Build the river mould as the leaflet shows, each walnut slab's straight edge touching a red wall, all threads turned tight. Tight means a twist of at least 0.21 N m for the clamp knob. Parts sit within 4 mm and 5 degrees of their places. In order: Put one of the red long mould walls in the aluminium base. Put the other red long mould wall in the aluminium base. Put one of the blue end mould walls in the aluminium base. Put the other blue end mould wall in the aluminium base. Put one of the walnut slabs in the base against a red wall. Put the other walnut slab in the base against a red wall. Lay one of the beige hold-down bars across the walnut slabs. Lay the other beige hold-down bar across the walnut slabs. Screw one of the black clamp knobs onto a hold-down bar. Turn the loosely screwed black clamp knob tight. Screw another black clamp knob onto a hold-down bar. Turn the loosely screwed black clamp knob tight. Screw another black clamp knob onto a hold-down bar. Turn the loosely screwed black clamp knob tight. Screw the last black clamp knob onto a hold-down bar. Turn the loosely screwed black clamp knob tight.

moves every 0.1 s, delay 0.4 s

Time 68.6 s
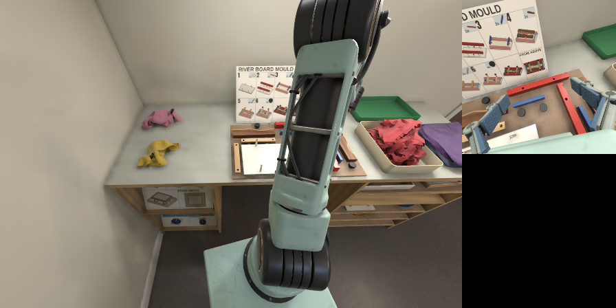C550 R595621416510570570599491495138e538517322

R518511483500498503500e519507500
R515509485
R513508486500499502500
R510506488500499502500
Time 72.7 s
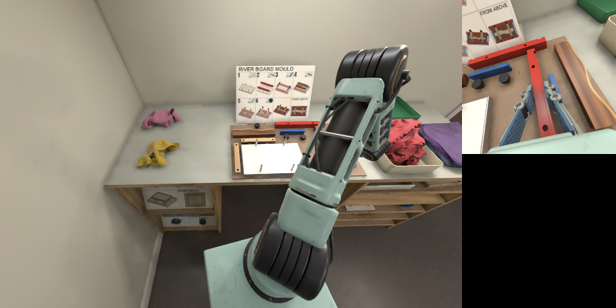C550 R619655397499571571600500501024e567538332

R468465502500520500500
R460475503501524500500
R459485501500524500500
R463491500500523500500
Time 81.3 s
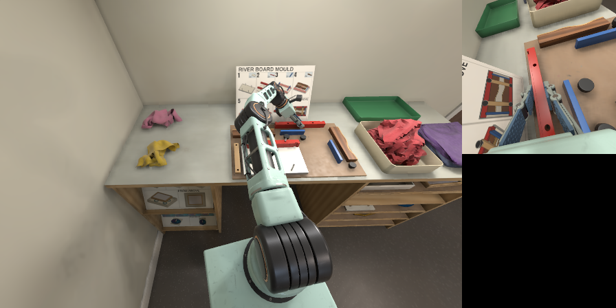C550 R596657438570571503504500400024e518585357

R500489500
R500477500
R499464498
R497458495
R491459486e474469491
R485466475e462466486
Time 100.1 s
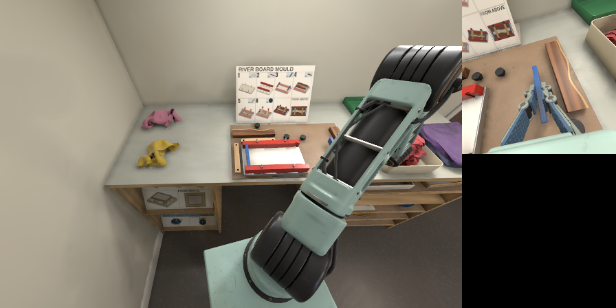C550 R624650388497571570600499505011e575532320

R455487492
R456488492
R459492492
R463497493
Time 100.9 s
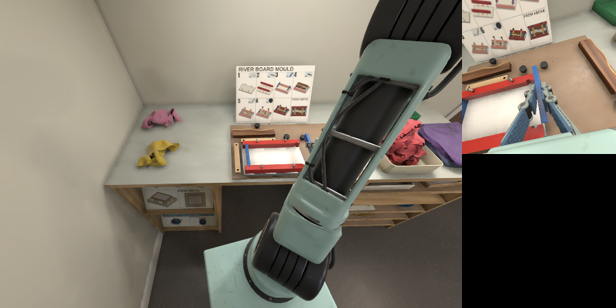C550 R589638380498571570600499504011e553511308

R500500500
hold
hold
hold
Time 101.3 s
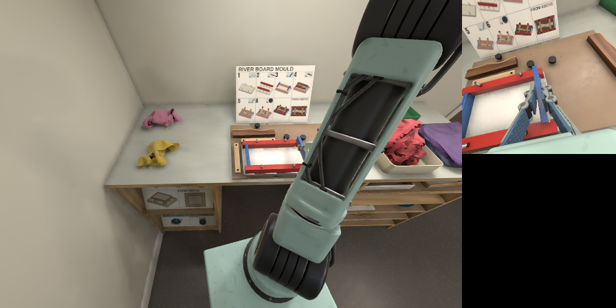C550 R580642378497571570600499505011e552512310

R501504499
R501508499501499501500
R501509500
R500507500500500500500
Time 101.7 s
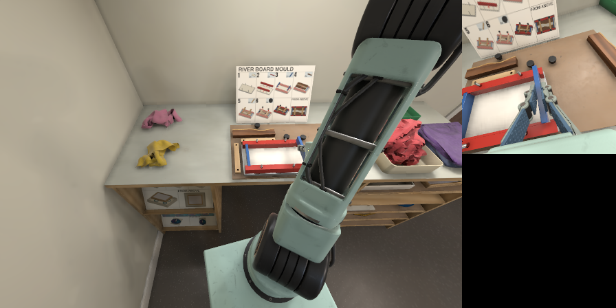C550 R580642378497571570600499505011e552512310

R500505500
R500505500
hold
hold
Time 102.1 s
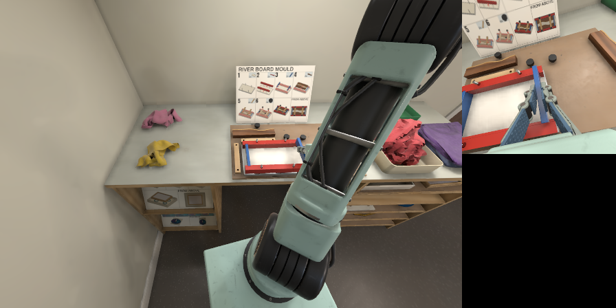C550 R581644378496571571600500506011e554514313

hold
R500506500
R500513500
R500514500
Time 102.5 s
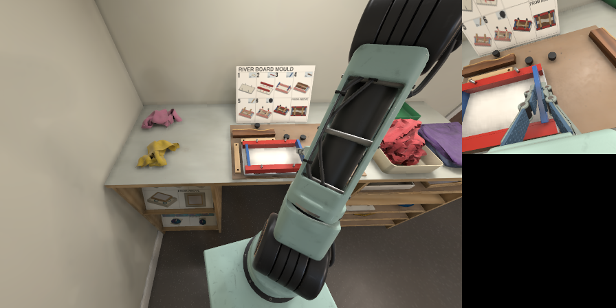C550 R581646378496571571600500505011e554515314

R500512500500500500512
R500507500
hold
hold
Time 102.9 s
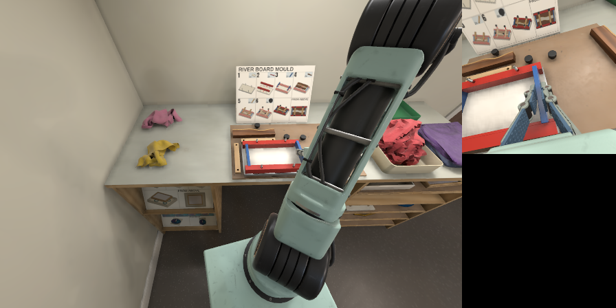C550 R581649378496571570600500506011e555517317

hold
hold
R500489500
R500476500
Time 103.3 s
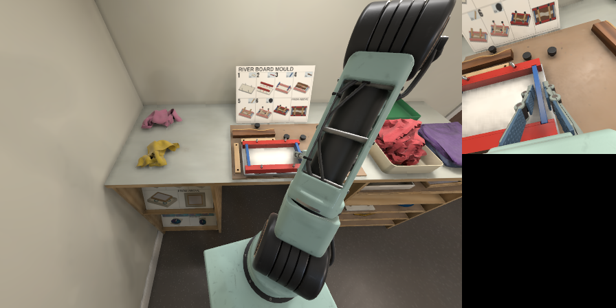C550 R581652378496571571600500506023e557520319

R502465500
R505460502
R516462507
R528468513500500500539
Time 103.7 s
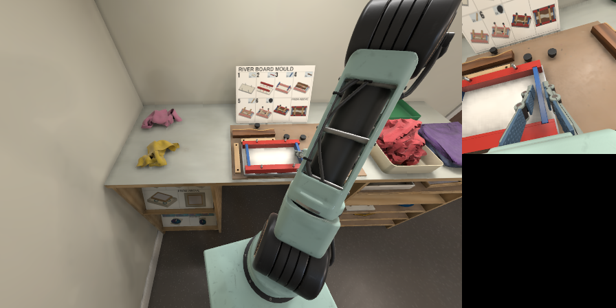C550 R581649378496571570600500505023e556518318

R539482518
R545496521
R549503522500501500500e525519518
R550505522
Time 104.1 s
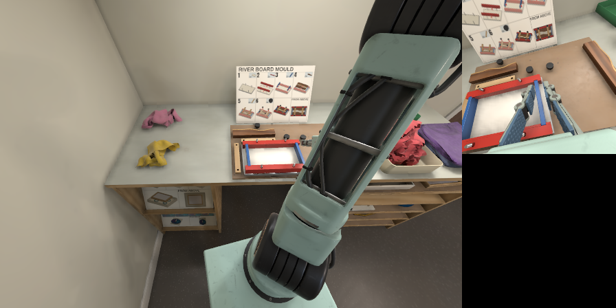C550 R586632381496571571600500505023e551509306

R549505521
R548505522
R549505523
R548506522
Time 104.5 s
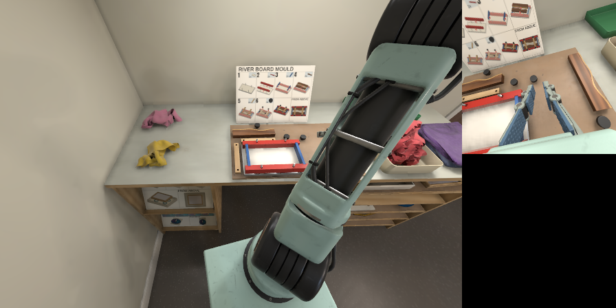C550 R606631390496571570600500505023e558513309

R545510520
R539515518501501499500
R528523514
R517528509
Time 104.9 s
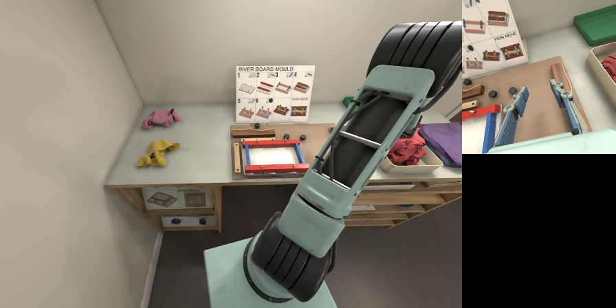C550 R627633400496571570600500505061e569525318

R508526504
R502520502
R500511501
hold
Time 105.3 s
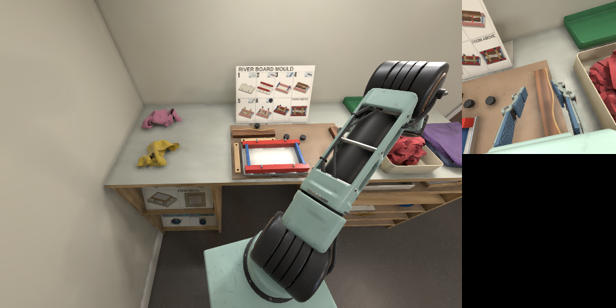C550 R642641407496572570600500505062e579540324

hold
hold
R499507501
R499514501
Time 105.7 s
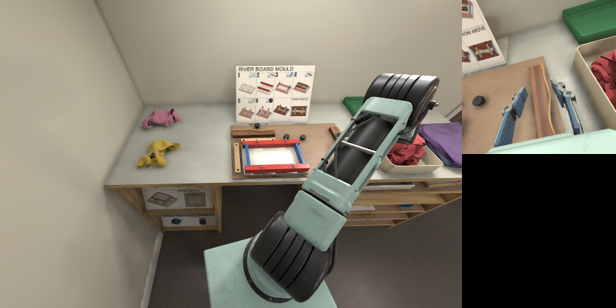C550 R643649408497571570600500505062e583547326

R500516500
R501513499
R500508499
hold
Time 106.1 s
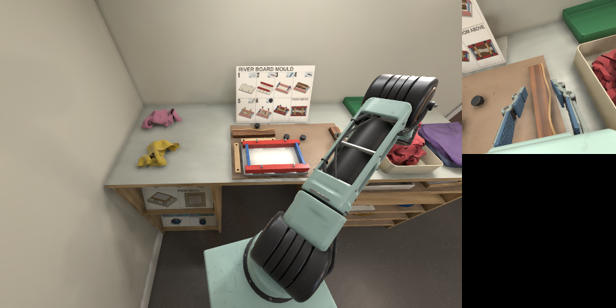C550 R643649408497571570600500504062e583547326

hold
R500500500500500500474
hold
hold
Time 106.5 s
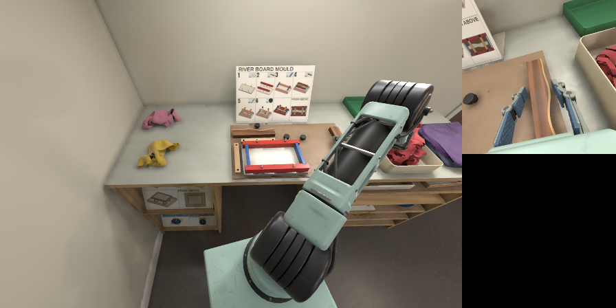C550 R643655408497571571600500504062e584551327

hold
hold
hold
hold
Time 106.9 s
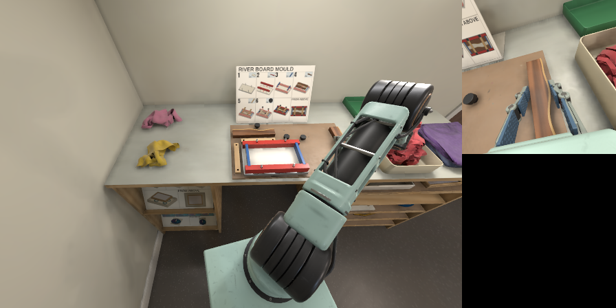C550 R643655408497571571600500504047e584551327

hold
R499489500500501500500
R498477500
R491467498500504500500
R482464496500509500500
R470470494500515500500
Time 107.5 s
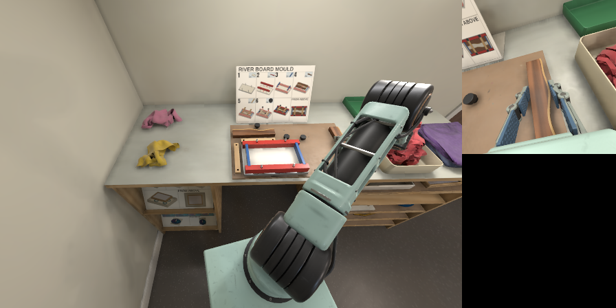C550 R643655408497571570600500504046e584551327

R460479491500519500500
R454489490500522500500
R453496489499522501500e448472500
R455500489499520501500e442483508
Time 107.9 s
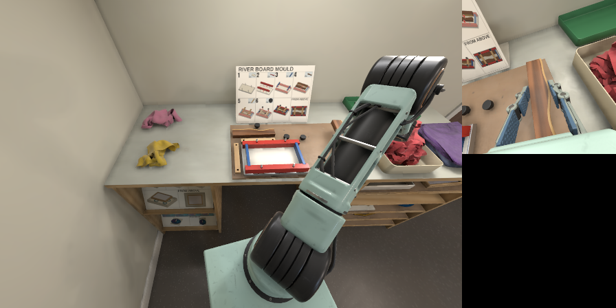C550 R638641406505570571600499493046e577538325

R458500490499520500500e438489510
R461499489499520500500
R461498490500520500500
R461497491500519500500
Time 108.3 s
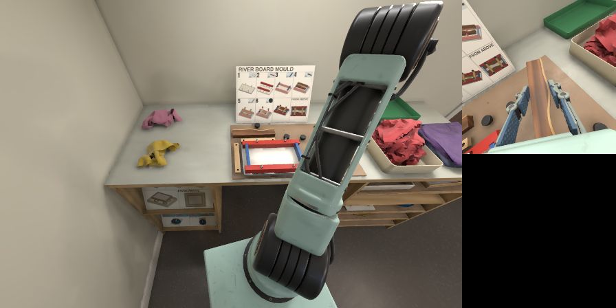C550 R618637401527570566592500462046e556522322

R462497492500519499500
R461497491500520499500
R458497492500521499500
R454496491500523499500
